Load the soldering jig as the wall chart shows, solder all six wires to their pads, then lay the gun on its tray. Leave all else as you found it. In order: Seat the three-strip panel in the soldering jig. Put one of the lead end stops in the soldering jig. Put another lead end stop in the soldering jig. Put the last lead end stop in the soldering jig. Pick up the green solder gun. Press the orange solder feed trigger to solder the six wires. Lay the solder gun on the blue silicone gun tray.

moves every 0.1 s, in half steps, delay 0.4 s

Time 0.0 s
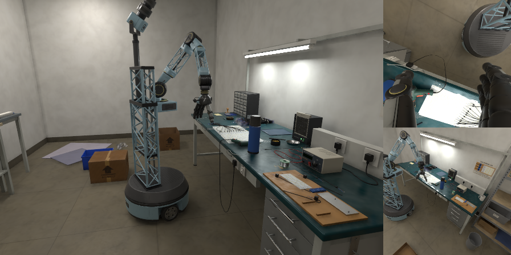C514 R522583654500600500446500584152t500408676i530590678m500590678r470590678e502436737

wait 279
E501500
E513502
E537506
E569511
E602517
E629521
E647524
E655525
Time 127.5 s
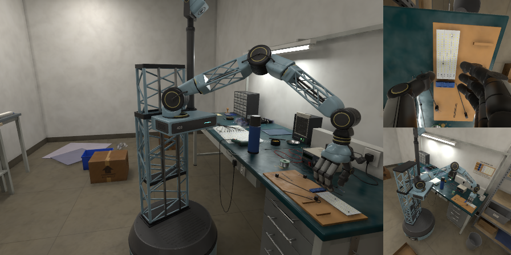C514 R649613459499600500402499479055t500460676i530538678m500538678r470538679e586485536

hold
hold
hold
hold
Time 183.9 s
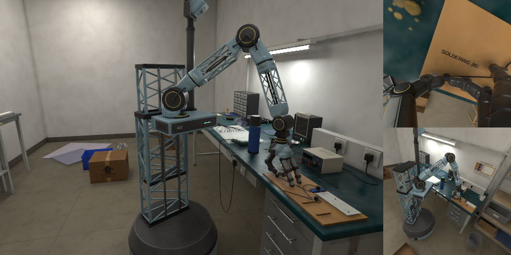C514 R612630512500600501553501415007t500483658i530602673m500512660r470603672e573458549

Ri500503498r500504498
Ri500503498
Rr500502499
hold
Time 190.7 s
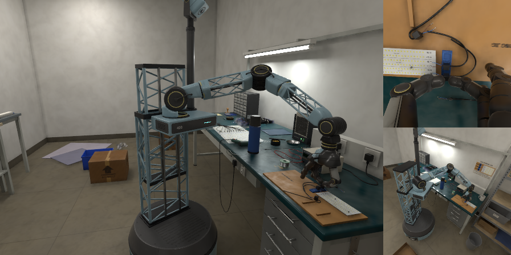C514 R652626480500600500479500598006t500483659i530595676m500513661r470594676e598507570

hold
hold
hold
hold
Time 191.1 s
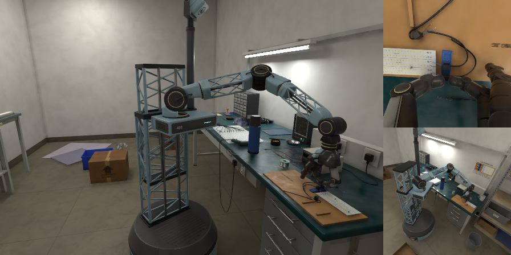C514 R652626480500600500479500598006t500483659i530595676m500513661r470594676e598507570

hold
hold
hold
hold
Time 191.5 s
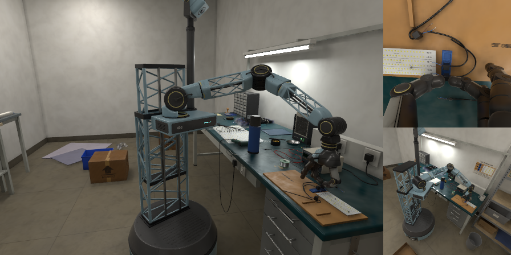C514 R652626480500600500479500598006t500483659i530595676m500513661r470594676e598507570

hold
hold
hold
hold
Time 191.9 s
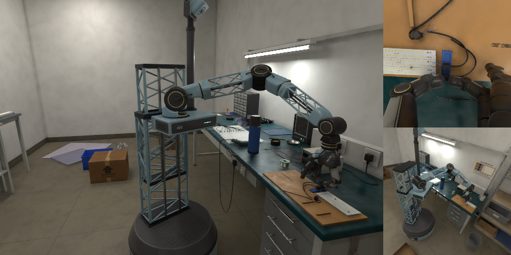C514 R652626480500600500479500598006t500483659i530595676m500513661r470594676e598507570

hold
hold
hold
hold
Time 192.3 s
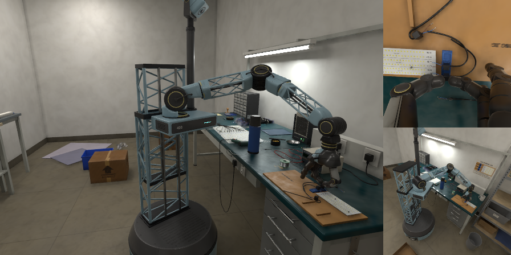C514 R652626480500600500479500598006t500483659i530595676m500513661r470594676e598507570

hold
hold
hold
hold
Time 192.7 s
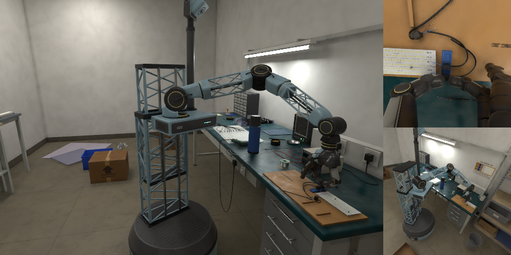C514 R652626480500600500479500598006t500483659i530595676m500513661r470594676e598507570

hold
hold
hold
hold
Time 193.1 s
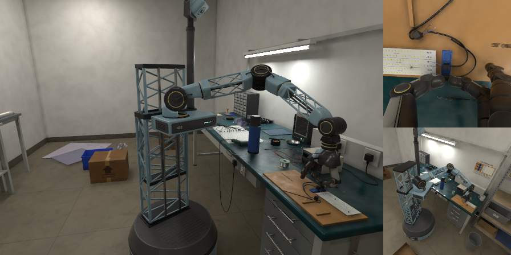C514 R652626480500600500479500598006t500483659i530595676m500513661r470594676e598507570

hold
hold
hold
hold
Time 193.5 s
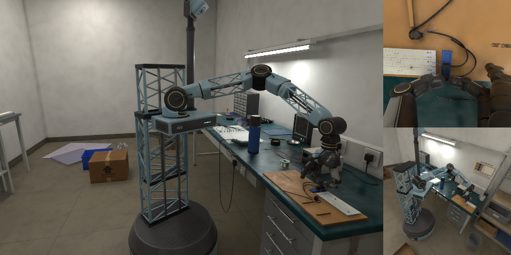C514 R652626480500600500479500598006t500483659i530595676m500513661r470594676e598507570

hold
hold
hold
hold
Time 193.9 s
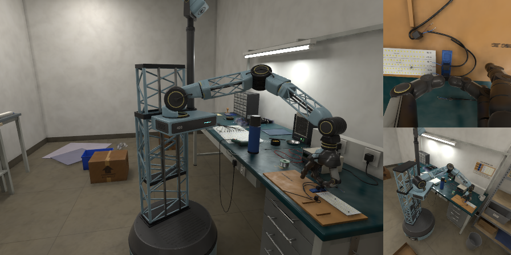C514 R652626480500600500479500598006t500483659i530595676m500513661r470594676e598507570

hold
hold
hold
hold
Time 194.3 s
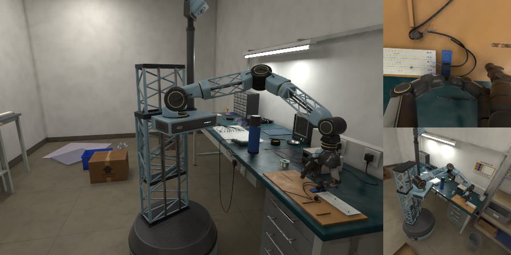C514 R652626480500600500479500598006t500483659i530595676m500513661r470594676e598507570

hold
hold
hold
hold
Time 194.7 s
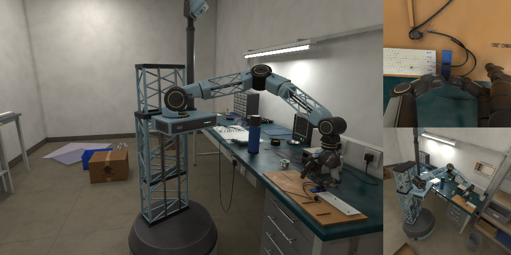C514 R652626480500600500479500598006t500483659i530595676m500513661r470594676e598507570

hold
hold
hold
hold
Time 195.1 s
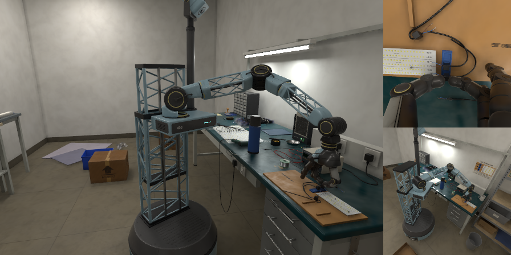C514 R652626480500600500479500598006t500483659i530595676m500513661r470594676e598507570

hold
hold
hold
hold
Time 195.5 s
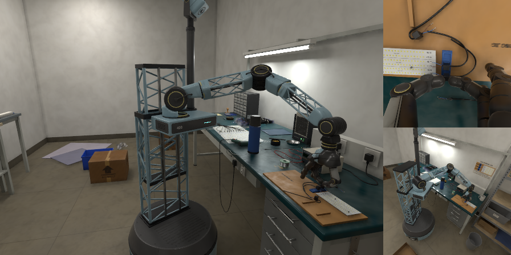C514 R652626480500600500479500598006t500483659i530595676m500513661r470594676e598507570

hold
hold
hold
hold
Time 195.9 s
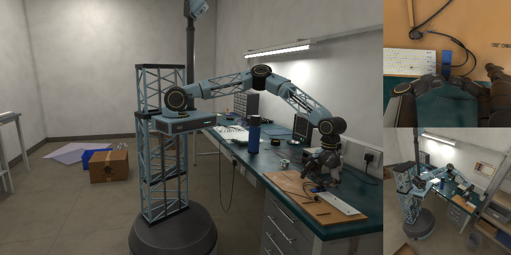C514 R652626480500600500479500598006t500483659i530595676m500513661r470594676e598507570

hold
hold
hold
hold
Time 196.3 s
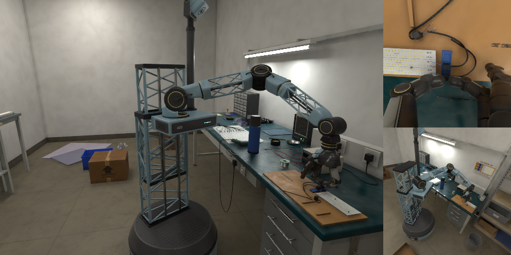C514 R652626480500600500479500598006t500483659i530595676m500513661r470594676e598507570

hold
hold
hold
hold
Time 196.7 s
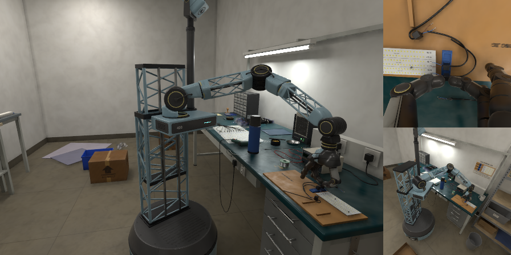C514 R652626480500600500479500598006t500483659i530595676m500513661r470594676e598507570

hold
hold
R498502499500502500500
R497504497500504500500
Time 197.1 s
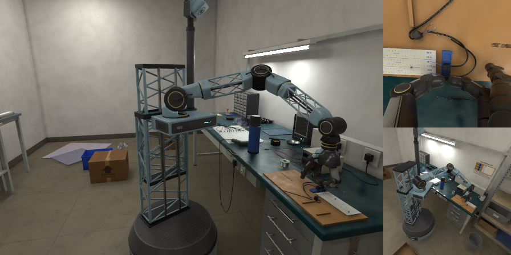C514 R652626480500600500479500598006t500483659i530595676m500513661r470594676e598507570

R497506497
R498508499
R500510500
R500512500
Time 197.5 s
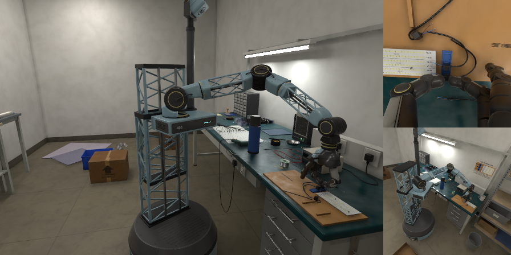C514 R651627479500600500481500598006t500483659i530595676m500513661r470594676e598508570

R500516500
R500520500
R498524501
R499526502
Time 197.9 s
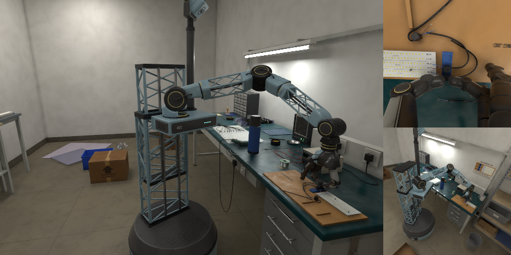C514 R651628479500600500481500598006t500483658i530595676m500513660r470594676e599508569

hold
hold
R499516502
R499510502
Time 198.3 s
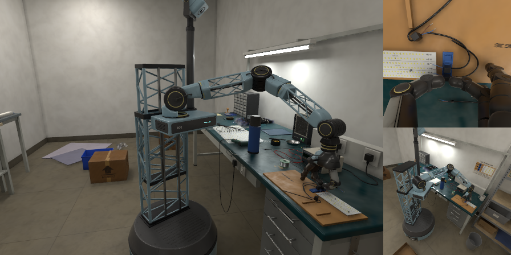C514 R651628479500600500481500598007t500483657i530595676m500514659r470594676e599509569

R498502501
R498498501
R500498500
hold
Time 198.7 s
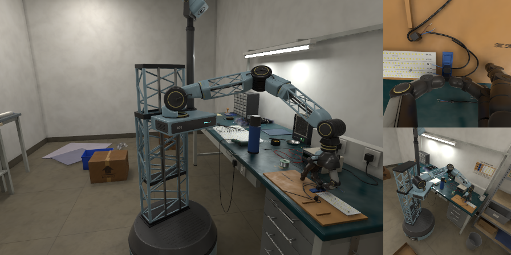C514 R651628479500600500481500598007t500483657i530595676m500513659r470594676e599509569

hold
hold
hold
hold
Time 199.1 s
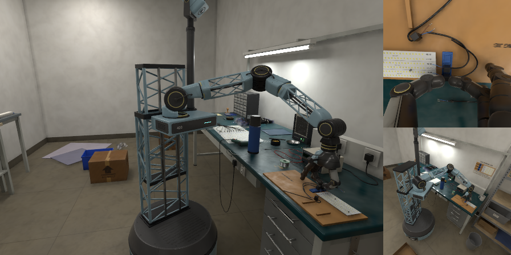C514 R651628479500600500481500598006t500483658i530595676m500513660r470594676e599508569

hold
hold
hold
hold
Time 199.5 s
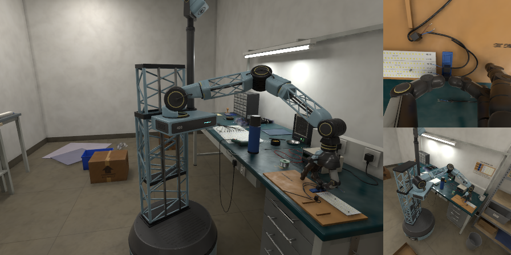C514 R651628479500600500481500598006t500483658i530595676m500513660r470594676e599508569

hold
hold
hold
hold
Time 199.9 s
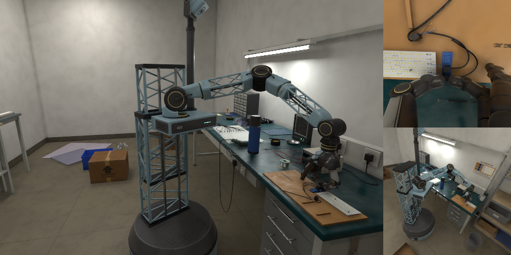C514 R651628479500600500481500598006t500483658i530595676m500513660r470594676e599508569

hold
hold
Rt500507496m500488494
Rt500502499m500496498
